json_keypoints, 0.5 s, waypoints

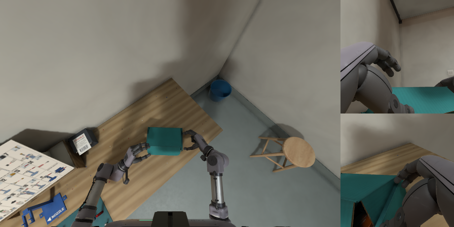R 328 -95 91, 5 74 -67, 100 -2 5, 77, tips 15 1 125, 25 92 125, 5 93 125, -11 40 66, -27 38 60. L 265 127 136, 38 -89 -27, -53 3 -85, 67, tips 15 -5 124, 24 -87 125, 5 -87 125, -11 -40 66, -27 -37 59. Base. Head 0 69. Camera 216 0 851, 36 0 -93, 0 -100 0
{"right": {"points": [322.0, -184.1, 170.8, 279.5, -94.0, 88.3, 375.9, -95.6, 93.4], "thumb": [15.2, 0.9, 124.6], "index": [24.6, 92.0, 125.1], "middle": [5.0, 92.9, 125.4], "ring": [-11.3, 40.1, 66.1], "little": [-27.0, 37.6, 60.0]}, "left": {"points": [219.6, 233.6, 168.6, 242.0, 128.7, 99.6, 288.1, 126.1, 172.9], "thumb": [15.2, -5.3, 124.5], "index": [24.2, -87.2, 125.1], "middle": [5.0, -86.6, 125.2], "ring": [-11.3, -40.0, 65.8], "little": [-26.9, -37.1, 59.3]}, "base": [0.0, 0.0, 0.000], "head": [0.001, 1.202]}

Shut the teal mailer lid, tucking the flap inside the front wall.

{"right": {"points": [322.0, -183.3, 170.9, 279.4, -93.3, 88.3, 375.9, -94.8, 93.4], "thumb": [14.5, 1.4, 124.1], "index": [24.6, 92.1, 125.1], "middle": [5.0, 92.7, 125.4], "ring": [-11.3, 40.1, 66.2], "little": [-27.0, 37.5, 60.1]}, "left": {"points": [221.2, 232.8, 168.5, 243.3, 127.5, 99.7, 289.7, 125.1, 173.4], "thumb": [14.4, -5.8, 124.5], "index": [23.9, -87.6, 125.1], "middle": [5.0, -86.7, 125.3], "ring": [-11.4, -40.0, 65.9], "little": [-27.2, -37.0, 58.9]}, "base": [0.1, 0.1, 0.000], "head": [0.000, 1.201]}
